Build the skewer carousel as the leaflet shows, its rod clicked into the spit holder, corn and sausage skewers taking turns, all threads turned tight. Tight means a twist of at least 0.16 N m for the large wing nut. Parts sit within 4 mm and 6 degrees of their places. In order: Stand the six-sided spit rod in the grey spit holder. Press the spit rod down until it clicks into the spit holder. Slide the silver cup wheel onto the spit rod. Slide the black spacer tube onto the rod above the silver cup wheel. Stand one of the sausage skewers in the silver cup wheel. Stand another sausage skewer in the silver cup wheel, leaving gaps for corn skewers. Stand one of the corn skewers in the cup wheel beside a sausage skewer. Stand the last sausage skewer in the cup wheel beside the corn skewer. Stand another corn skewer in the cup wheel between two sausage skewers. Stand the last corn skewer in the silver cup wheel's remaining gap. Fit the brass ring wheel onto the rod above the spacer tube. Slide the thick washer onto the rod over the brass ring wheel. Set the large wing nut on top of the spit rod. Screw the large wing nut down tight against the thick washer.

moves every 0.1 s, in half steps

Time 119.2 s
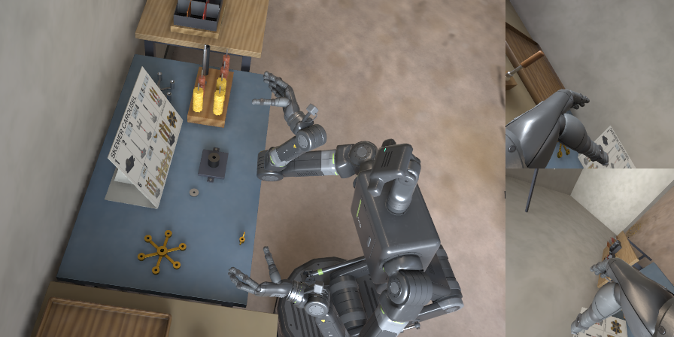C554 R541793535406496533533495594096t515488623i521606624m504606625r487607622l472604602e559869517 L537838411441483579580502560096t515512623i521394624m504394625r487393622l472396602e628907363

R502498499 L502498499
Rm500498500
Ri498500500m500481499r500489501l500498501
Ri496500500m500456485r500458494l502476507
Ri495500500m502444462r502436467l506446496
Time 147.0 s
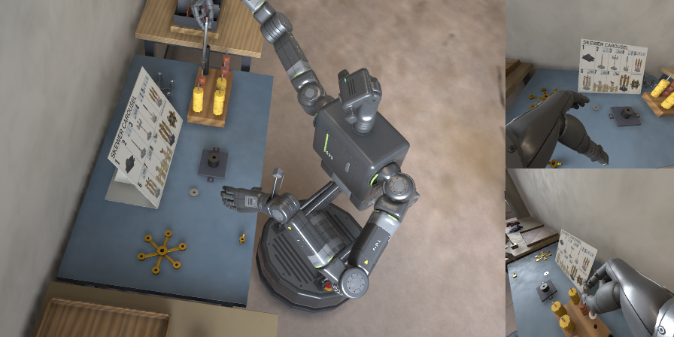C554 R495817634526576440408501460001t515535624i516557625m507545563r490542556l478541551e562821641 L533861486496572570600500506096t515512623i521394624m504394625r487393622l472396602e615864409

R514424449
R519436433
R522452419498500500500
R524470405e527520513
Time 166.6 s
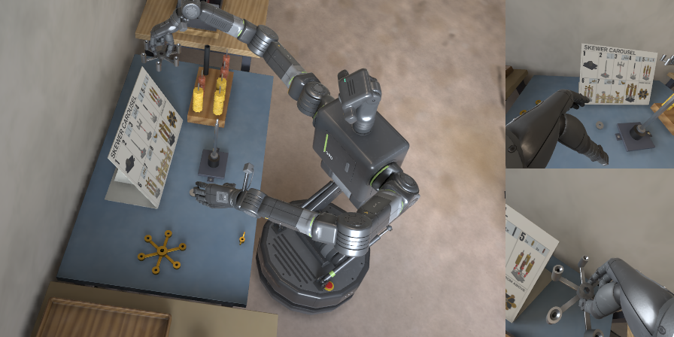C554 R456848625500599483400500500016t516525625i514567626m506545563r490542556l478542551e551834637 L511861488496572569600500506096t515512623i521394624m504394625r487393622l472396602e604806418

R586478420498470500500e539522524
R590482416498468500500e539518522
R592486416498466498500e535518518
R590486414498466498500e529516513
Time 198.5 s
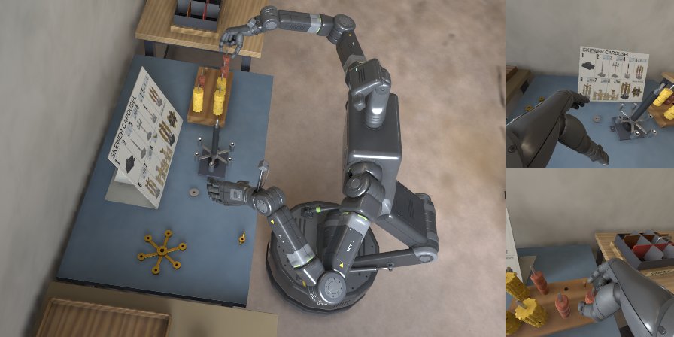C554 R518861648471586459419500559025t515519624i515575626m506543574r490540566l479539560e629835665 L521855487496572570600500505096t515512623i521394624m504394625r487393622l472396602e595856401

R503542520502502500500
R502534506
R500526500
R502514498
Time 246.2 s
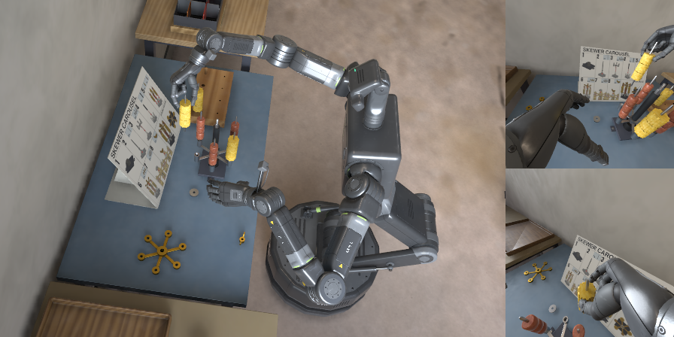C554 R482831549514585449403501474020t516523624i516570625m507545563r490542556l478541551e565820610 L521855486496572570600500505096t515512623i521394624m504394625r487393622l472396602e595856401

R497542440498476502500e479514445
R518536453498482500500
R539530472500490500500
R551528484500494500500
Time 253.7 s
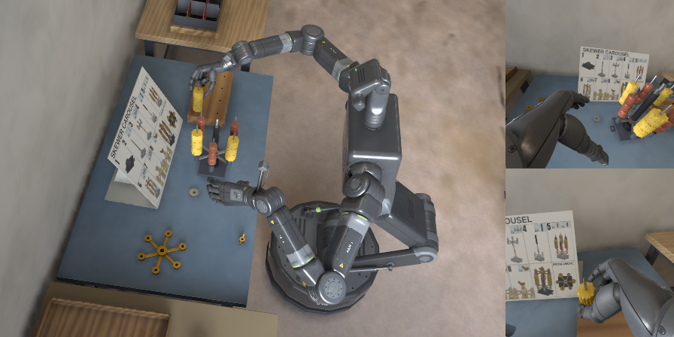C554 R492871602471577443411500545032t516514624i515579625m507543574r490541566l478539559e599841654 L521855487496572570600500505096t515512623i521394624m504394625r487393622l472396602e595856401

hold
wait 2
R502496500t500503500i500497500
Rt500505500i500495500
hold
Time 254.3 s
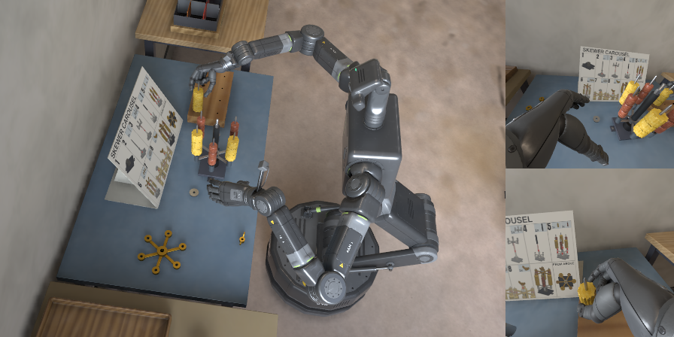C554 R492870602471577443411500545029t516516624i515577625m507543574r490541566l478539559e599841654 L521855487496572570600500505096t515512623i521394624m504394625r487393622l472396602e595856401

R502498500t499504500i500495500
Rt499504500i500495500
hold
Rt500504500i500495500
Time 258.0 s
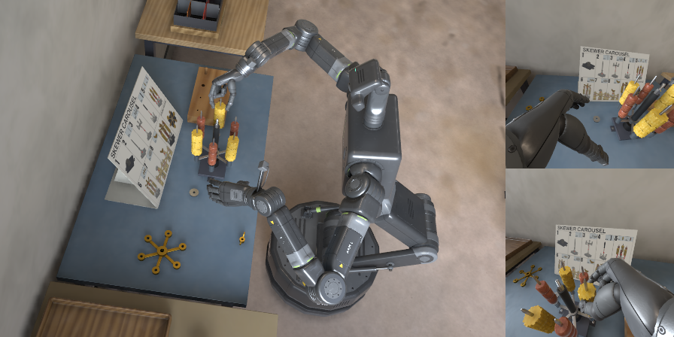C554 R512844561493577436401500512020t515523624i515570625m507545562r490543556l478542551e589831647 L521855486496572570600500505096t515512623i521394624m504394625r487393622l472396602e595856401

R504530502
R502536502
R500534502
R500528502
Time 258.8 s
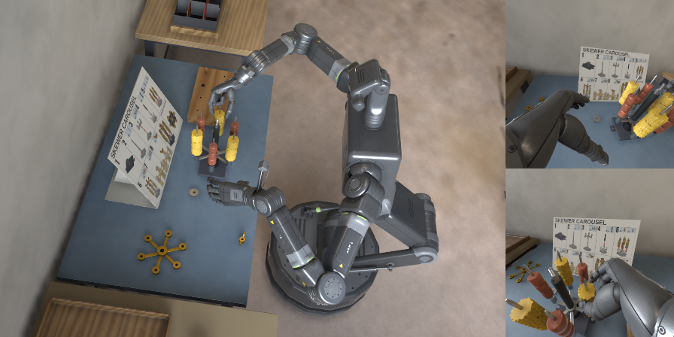C554 R512854561493577436401500512020t515523624i515570625m507545562r490543556l478542551e590836648 L521855486496572570600500505096t515512623i521394624m504394625r487393622l472396602e595856401

hold
R502500502t501508498i501491498
Rt500503500i500497500
Rt500499500i500501500
R502496502t500499500
Rt500498500i500502500
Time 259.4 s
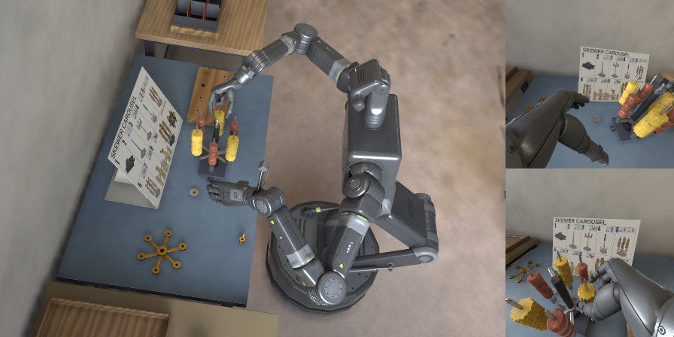C554 R512855561493577436401500512023t515521624i515571626m507545562r490543556l478542551e590836648 L521855486496572570600500505096t515512623i521394624m504394625r487393622l472396602e595856401

R502496500t500498500i500502500
Rt500495500i500506500m500499502r500499501l500499501
Rt500495500i500507500m500499505r500497503
Ri500505500m500499506r500498506l501498505
Rm500500506r500499504l501499503
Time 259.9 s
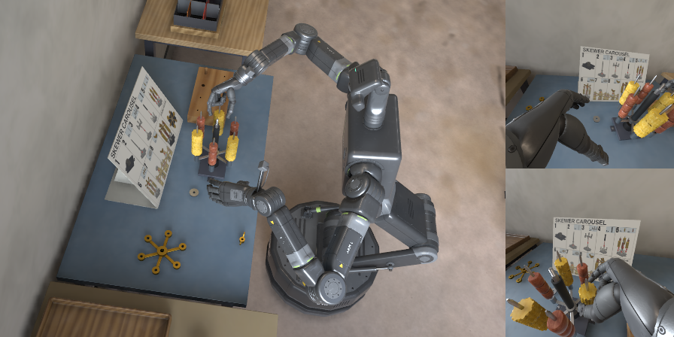C554 R512854561493577436401500512030t514516624i515577626m507544566r490541558l478541552e590836648 L521855486496572570600500505096t515512623i521394624m504394625r487393622l472396602e595856401

Rm500500506r500500503l501498506 Li499500500m500507500r500502500
Rm500500505r500500502 Li497500500m500533494r500520501l501508504
Rl500499504 Li495500500m501556473r501552487l503537506
Rm500500502r500500502 Li495500500m502552456r502563458l507561486
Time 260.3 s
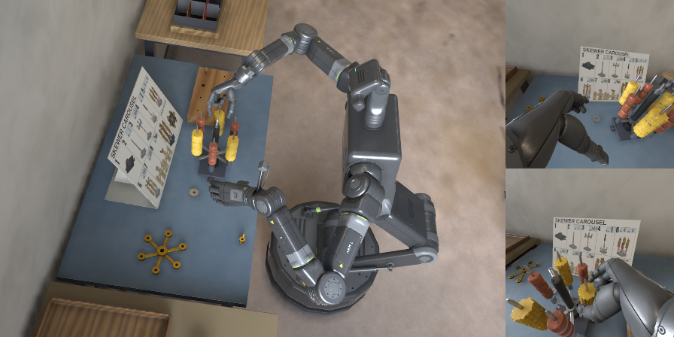C554 R512854560493577436401500512031t514515624i515578626m507544573r490540563l479539558e590836648 L521855486496572570600500505086t515512623i518394624m504427619r488416622l473407607e595856401

Rr500500502 Lm502530460r502544447l507556457
Rr500500502 Lm501509477r502516459l505528452
Rr500500502 Lm501503491r501502485l501504470
Lm500500494r500500498l500499493
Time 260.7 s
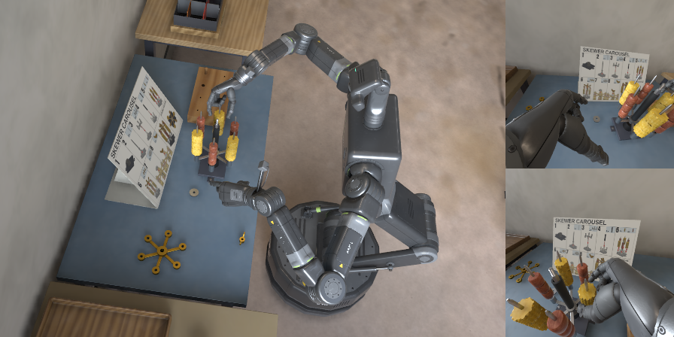C554 R512854560493577436401500512031t514515624i515578626m507544574r490540565l478539559e590836648 L521855486496572570600500505072t515512623i515395624m506456579r490460570l479462565e595856401

Lr500500498l500500498
Lr500500498l500500498
Lr500500498l500500498
Lr500500498
hold
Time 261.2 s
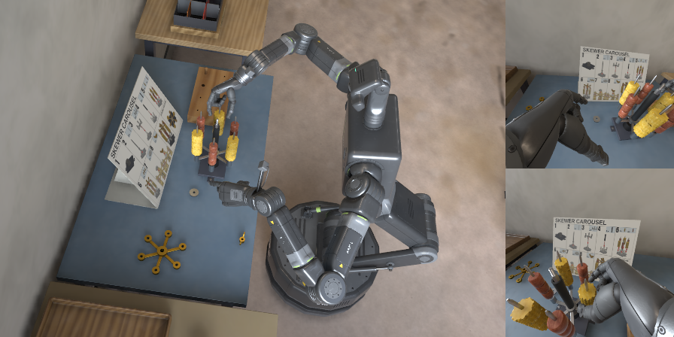C554 R512854560493577436401500512031t514515624i515578626m507544574r490540566l478539559e590836648 L521855486496572570600500505072t515512623i515395624m506456574r490460567l479461560e595856401

R502498504e502492502 L500500498t500496501i500509502
R505496512 L490506490498498500500t500491502i500515502
R505492524 L475518479498496500500t500489501i500516501
R508488542 L456534464496494500500t500487500i500512500
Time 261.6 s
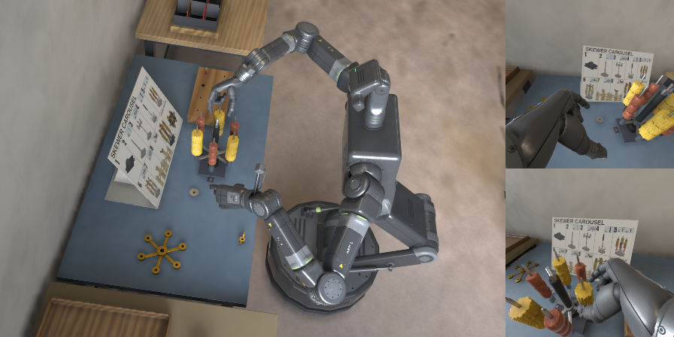C554 R512854563493577436401500512031t514515624i515578626m507544574r490540566l478539559e591835649 L518857484495572569600500507054t515503625i515411626m506456574r490460566l479461560e595857401

R509486560 L438548451494490498500t500489500i500511500
R515492569498504500500 L427554443492488498500t500489500i500512500
R522502577496508500500 L425556439492488498500t500488500i500510500
R530514581496512500500 L425558439492488500500t500489500i500505500
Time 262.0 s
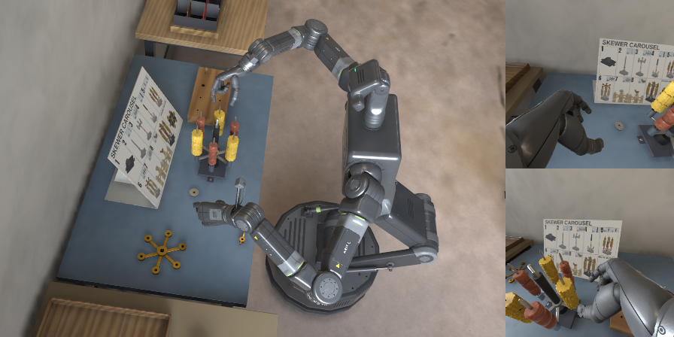C554 R515853577490576435401500515031t514515624i515578626m507544574r490540566l478539559e600836655 L503868472492576565599499514034t515488625i515423626m506456574r490460566l479461560e594860402

R536522584494514502500 L425556437492488500500t500501500
R540530584494516502500 L423558439492486500500t500496500i500508499m500500499r500499499l500500499
R540532576492516502500e585502530 L423556437492486498500t500499500i500501500m500501500l500499500
R531526557494514500500 L423558439492488498500t500496500
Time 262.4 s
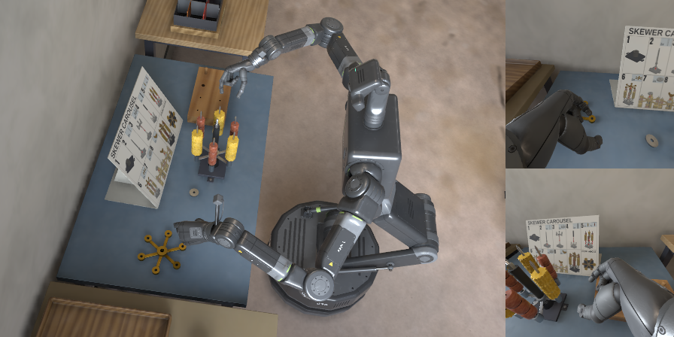C554 R521858591483573434403499525031t514515624i515578626m507544574r490540566l478539559e617838662 L490879462488578561598499521028t515485625i515428625m506456574r490460566l479461559e589865407

R520516535496510500500 L423556439492488500500t500497500m500500501
R509508516 L427556441492488500500t500497500r500500501
R504502504 L435548447494488500500l500501500
L452534460496490500500
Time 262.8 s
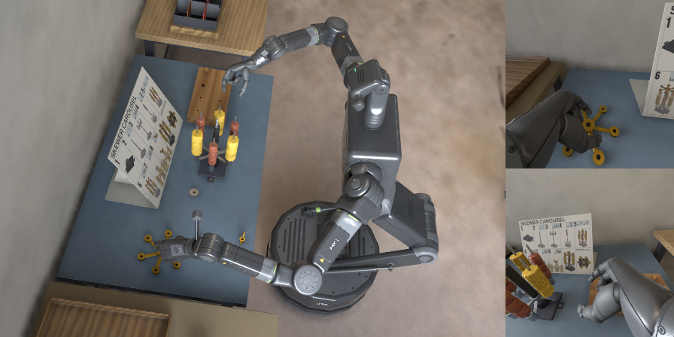C554 R523861596480572434404500529031t514515624i515578626m507544574r490540566l478539559e623837664 L475890450484581556596499528027t515482625i515425626m506457574r490459566l479460560e582868413

L471520475
L487506489
L496498496498498502500
hold
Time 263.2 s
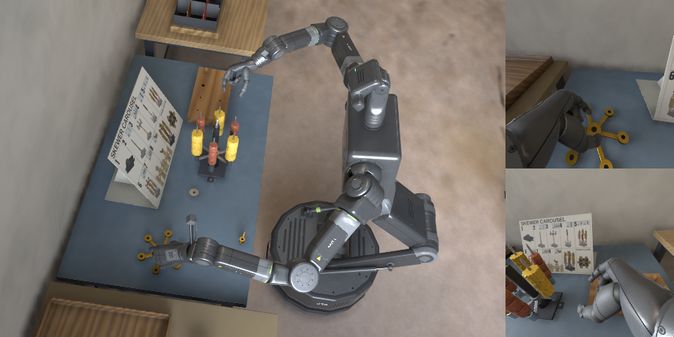C554 R523861596480572434404500529031t514515624i515578626m507544574r490540566l478539559e623837664 L471893447482582555595500531026t515482625i515425626m506457574r490459566l478461560e579869416

hold
L502498500500500500500
hold
L502500500
L502506502
L500518502
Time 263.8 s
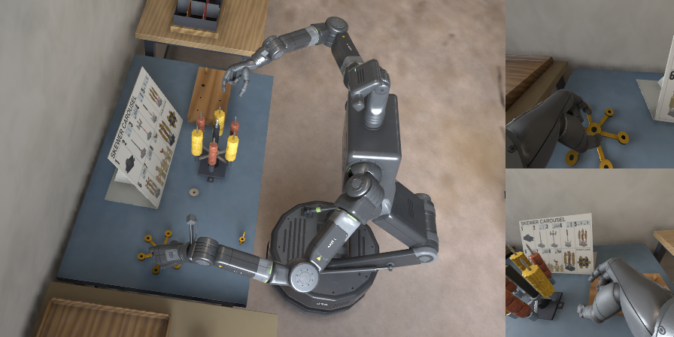C554 R523861596480572434404500529031t514515624i515578626m507544574r490540566l478539559e623837664 L471894447482582554595500531026t515482625i515425626m506457574r490459566l478461560e580869416

L500530504
L498538502
L500536502
L500530502
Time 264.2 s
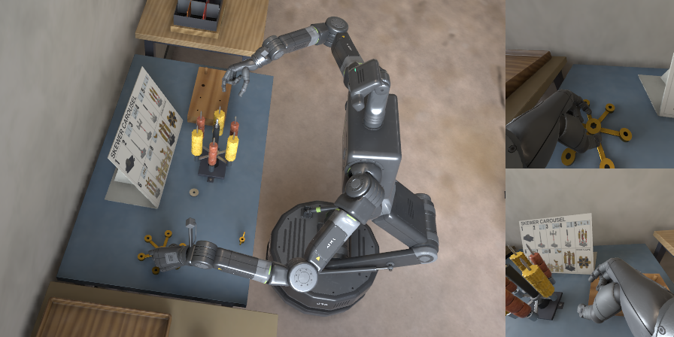C554 R523861596480572434404500529031t514515624i515578626m507544574r490540566l478539559e623837664 L470901447482582554595500531026t515482625i515425626m506457574r490459566l478461560e580871417

L502518502
L502512500
hold
hold
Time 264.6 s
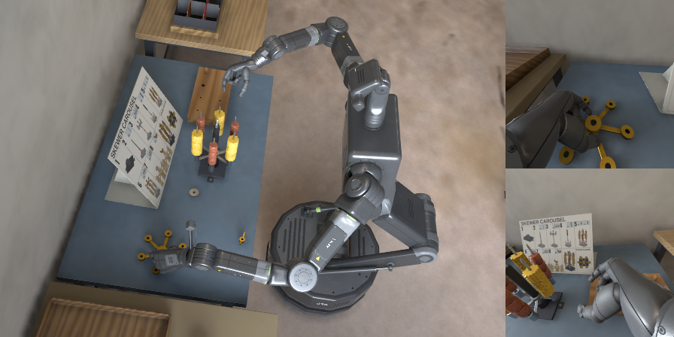C554 R523861596480572434404500529031t514515624i515578626m507544574r490540566l478539559e623837664 L470904447482582555595500531026t516482625i515425626m506457574r490459566l478461560e580873418

hold
Lt499496500i500504500
L502498500t499495500i500505500
Li500505500
L502500500t499495500i500506500
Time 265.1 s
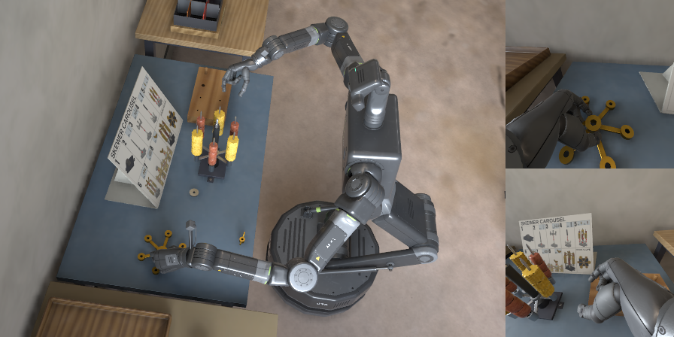C554 R523861596480572434404500529031t514515624i515578626m507544574r490540566l478539559e623837663 L470904447482582555595500531021t516479625i515429626m506457574r490459566l478461560e580873418

Lt499495500i500506500
Lt499495500i500506500
Lt498494500i499501500
Lt499494499
Li500507498r500500499
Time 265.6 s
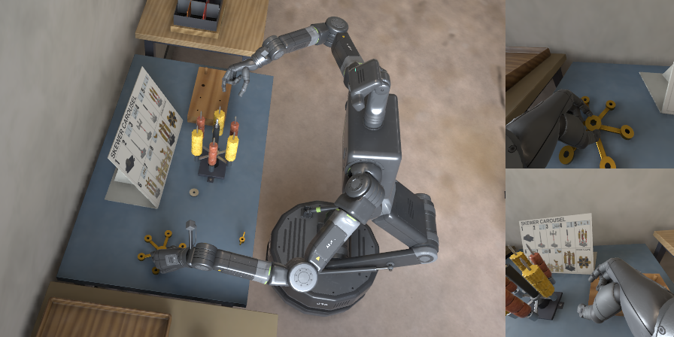C554 R523861596480572434404500529031t514515624i515578626m507544574r490540566l478539559e623837663 L470904447482582555595500531014t516474625i515432626m506457575r490459566l478461560e580873418

Lt500487496i502516496m500500497r500500497l501499498
Lt501480494i504523493
Lt501478493i504524492m500500497r500500497l501499497
L502496500m500500497r500500497
L502488502m500500497r500500497l500500498
L504478510m500500497r500500497l500500498
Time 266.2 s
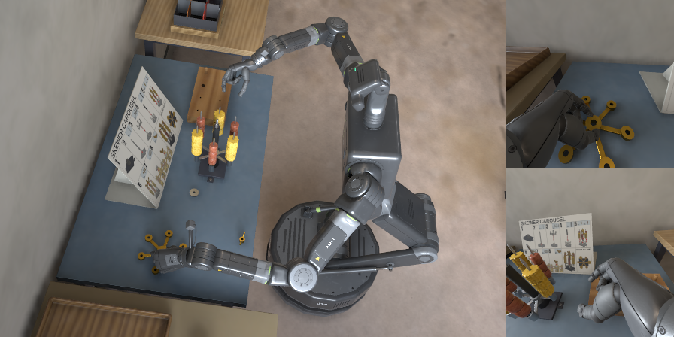C554 R523861595480572434404500529031t514515624i515578626m507544574r490540566l478539559e623837663 L470903448483582554595500531013t516473625i516434626m506456569r490459561l479460556e580872417

L509462520t500485496i501516495m500500497r500500497l500500498
L518440537t501490497i500511497m500500497l500499498e501480488
L524418553500498500500t502489497i501512497m500500497r500499497l500499498
L529404565t503486496i502514496m500500497l500499498
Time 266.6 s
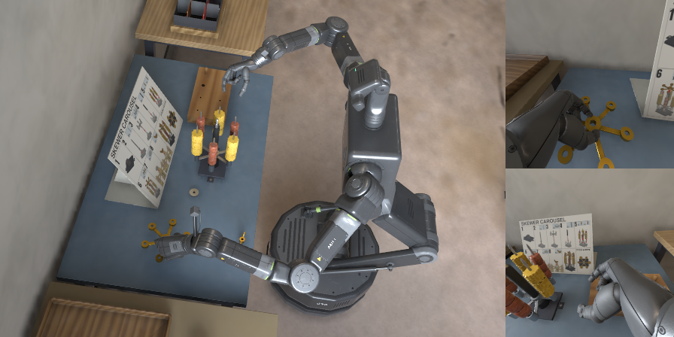C554 R523861595480572434404500529031t514515624i515578626m507544574r490540566l478539559e623837664 L474891455482582554595500532014t515474624i515434626m506456566r490459558l478459553e580869415

L529402567500498500500t502483496i502516496m500500497r500499498l500499498
L529402567502498500500t502481495i502518494m500499498l500499498
L529400567502498500500t502480494i503520493r499499499
L529400567500498500500t502478493i504523492m500499499
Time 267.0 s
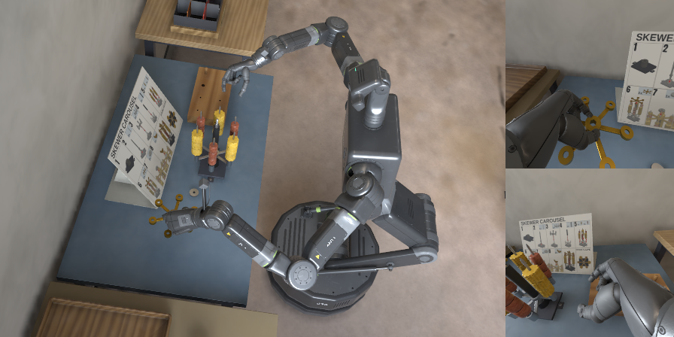C554 R523861596480572434404500529031t514515624i515578626m507544574r490540566l478539559e623837663 L479873468481582554594500533013t516473624i515434625m506455563r490458557l478458551e577865416

L529400567500498500500r499499499
L529402569r500499499
L529402569500498500500
L531402569
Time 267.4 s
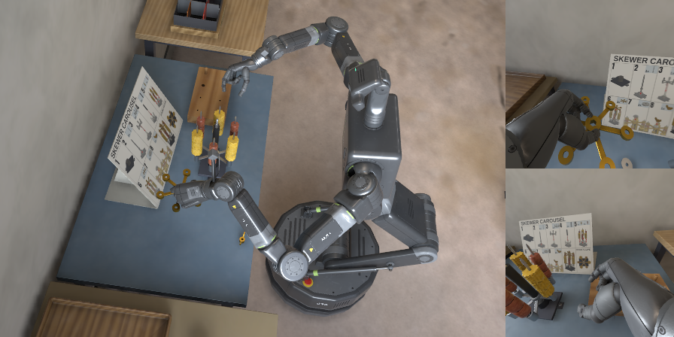C554 R523861596480572434404500529031t514515624i515578626m507544574r490540566l478539559e623837663 L484856480480582554594500535013t516473624i515434625m506455563r490457556l478458551e569860421

L531404569500498500500e452456538
L533416573e454456542
L536428578500498500500
L538446588
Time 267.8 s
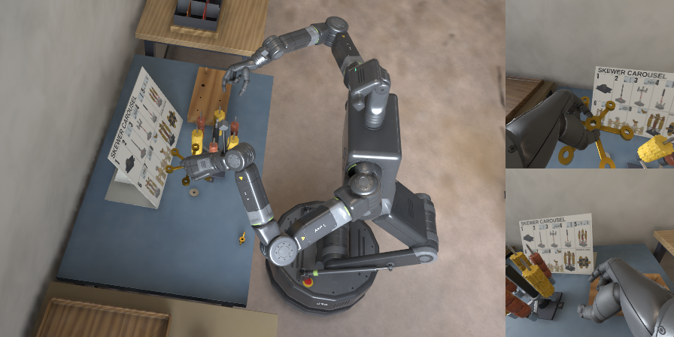C554 R523861596480572434404500529031t514515624i515578626m507544574r490540566l478539559e623837663 L490840494479582553593500536013t516473624i515434625m506455563r490457556l478458551e560852429

L540460594500498500500
L545474602502498500500
L547484608
L547490610500498500500e467482576
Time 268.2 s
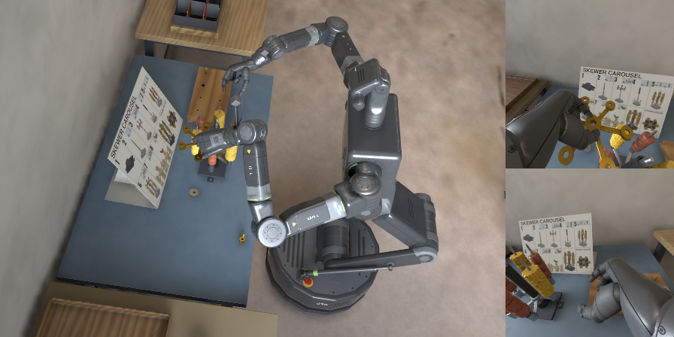C554 R523861596480572434404500529031t514515624i515578626m507544574r490540566l478539559e623837663 L499834517479582553593500537013t516473624i515434625m506455563r490457556l478458551e553848443

L547492610500498500500e470476579
L547492604500498500500e475462567
L544494596e481452559
L533492573500498500500e486450543
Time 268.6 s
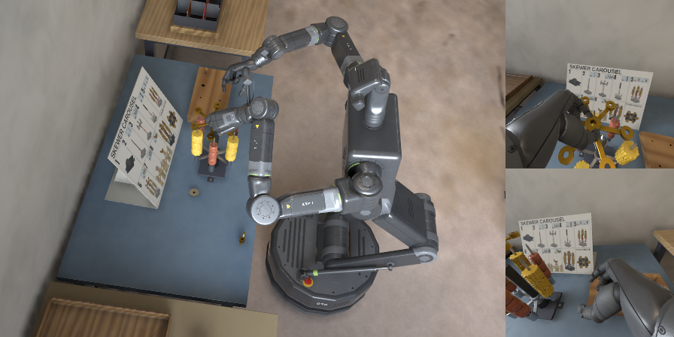C554 R523861596480572434404500529031t514515624i515578626m507544574r490540566l478539559e623837664 L507834535478582553592500539013t516473624i515434625m506455563r490457556l478458551e548842456

L524494547e491466528
L511496520
hold
hold
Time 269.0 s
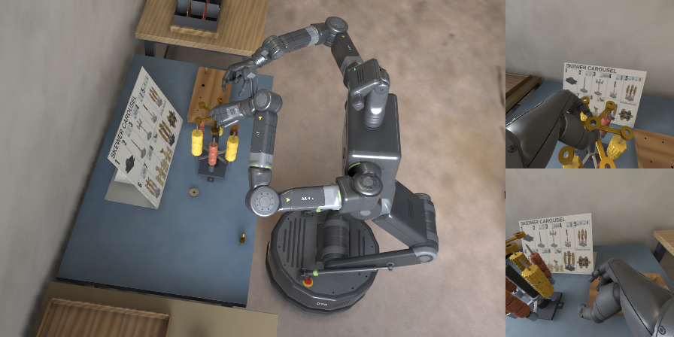C554 R523861596480572434404500529031t514515624i515578626m507544574r490540566l478539559e623837663 L510833542477582552592500539013t516473624i515434625m506455563r490457556l478458551e546837460

hold
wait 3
L504496496
hold
hold
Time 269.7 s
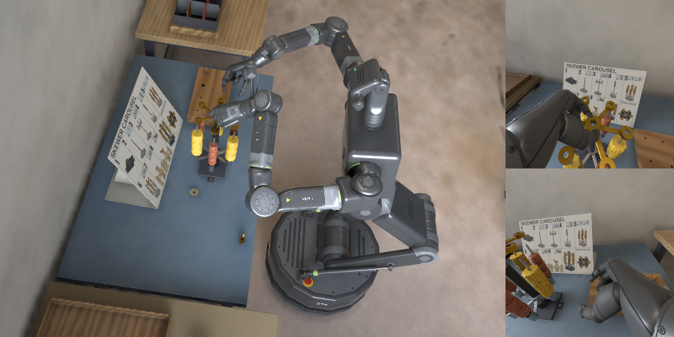C554 R523861596480572434404500529031t514515624i515578626m507544574r490540566l478539559e623837664 L510833542478582553592500539013t516473624i515434625m506455563r490457556l478458551e546837460

hold
L502502498
L502506496
L502516496502498502500
L502520496
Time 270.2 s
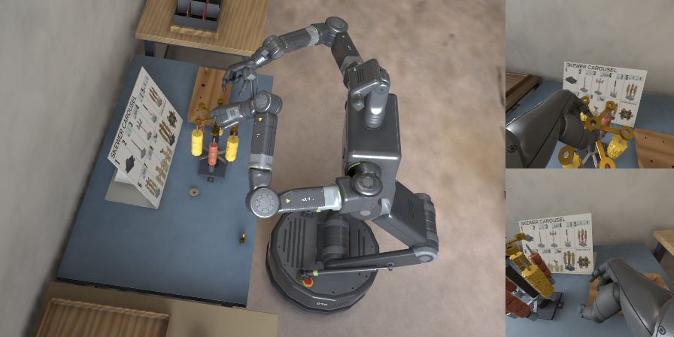C554 R523861596480572434404500529031t514515624i515578626m507544574r490540566l478539559e623837664 L510835541477582553592500540013t516473624i515434625m506455563r490457556l478458551e547839460

L502526496
L502526496
L502526498
L502526498
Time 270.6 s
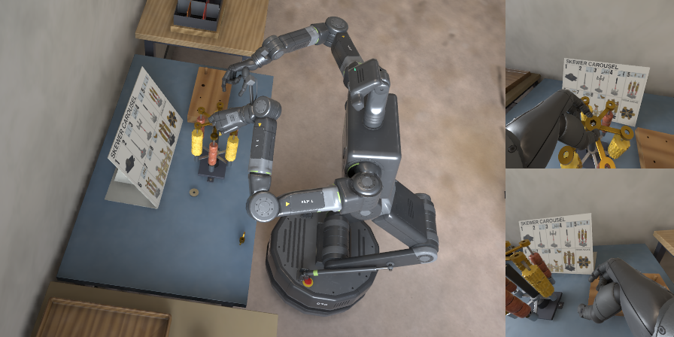C554 R523861596480572434404500529031t514515624i515578626m507544574r490540566l478539559e623837664 L510840541476581553592500540013t516473624i515434625m506455563r490457556l478458551e547843458

L502524498
L502522498
L502516498
L502510498
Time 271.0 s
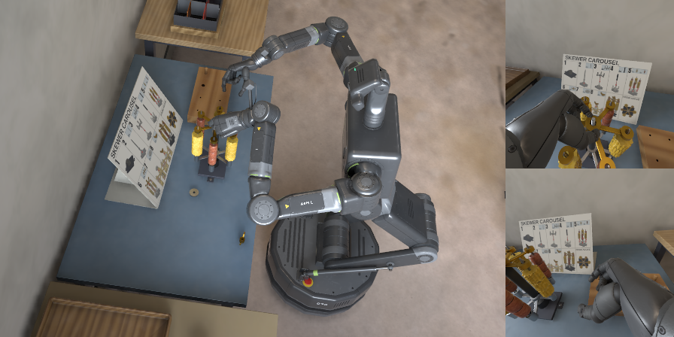C554 R523861596480572434404500529031t514515624i515578626m507544574r490540566l478539559e623837664 L510845541477581553592500540013t516473624i515434625m506455563r490457556l478458551e548846457

hold
hold
hold
hold
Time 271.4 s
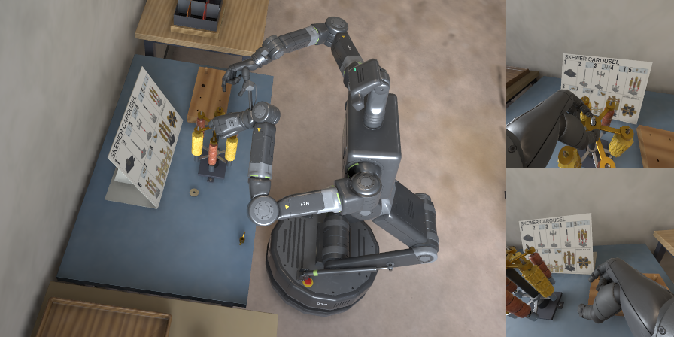C554 R523861596480572434404500529031t514515624i515578626m507544574r490540566l478539559e623837664 L510846541476581553592500540013t516473624i515434625m506455563r490457556l478458551e548846457

L502500496t502480494i503520494
L502502498t501491498i501509498
L502500498t500501500i500499500
hold
Lt500502500i500498500
L502498498t500502500i500498500
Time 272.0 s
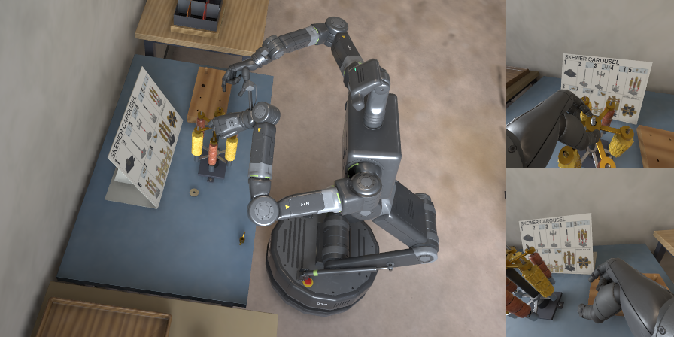C554 R523861596480572434404500529031t514515624i515578626m507544574r490540566l478539559e623837663 L510846541476581553592500540017t516476625i515432626m506455563r490457556l478458551e548846457

L502488498t500504500i500496500
L502474498t499508500i500491500m500501505r500502504l500502504
L502452498t499506500i500493500m500501506r500501504l500501503e496468506
L502440498t499503500i500496500m500500506r500502507l501502506e494460508
